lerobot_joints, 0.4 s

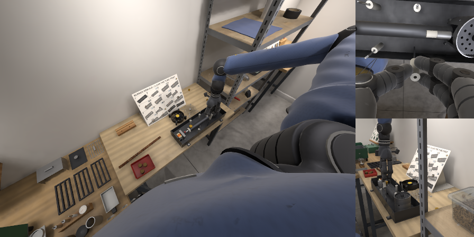R joints 99 72 -122 121 -72 -8 -146, 516 -486 1010, -9 -3 -100, 23 -97 1, 3, tips 0 -14 176, 15 8 176, -15 15 178. Torso joints 920. Base. Head -24 55. Camera 120 -40 1725, 52 -23 -82, -41 -91 0
{"j1.pos": 98.6, "j2.pos": 71.6, "j3.pos": -122.5, "j4.pos": 121.1, "j5.pos": -72.2, "j6.pos": -7.6, "j7.pos": -145.7, "grip.pos": 2, "thumb_x.pos": 0.0, "thumb_y.pos": -14.2, "thumb_z.pos": 175.7, "index_x.pos": 15.2, "index_y.pos": 8.2, "index_z.pos": 175.6, "middle_x.pos": -15.2, "middle_y.pos": 14.7, "middle_z.pos": 178.4, "t1.pos": 919.8, "forward.pos": 0.0, "left.pos": 0.0, "turn_left.pos": 0.0, "pan.pos": -23.9, "tilt.pos": 54.8}

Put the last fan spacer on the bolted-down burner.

{"j1.pos": 97.8, "j2.pos": 69.5, "j3.pos": -122.9, "j4.pos": 121.1, "j5.pos": -73.5, "j6.pos": -9.1, "j7.pos": -143.4, "grip.pos": 0, "thumb_x.pos": 0.0, "thumb_y.pos": -8.5, "thumb_z.pos": 173.4, "index_x.pos": 15.2, "index_y.pos": 7.7, "index_z.pos": 175.4, "middle_x.pos": -15.2, "middle_y.pos": 5.5, "middle_z.pos": 175.2, "t1.pos": 919.8, "forward.pos": 0.0, "left.pos": 0.0, "turn_left.pos": 0.0, "pan.pos": -23.9, "tilt.pos": 54.8}
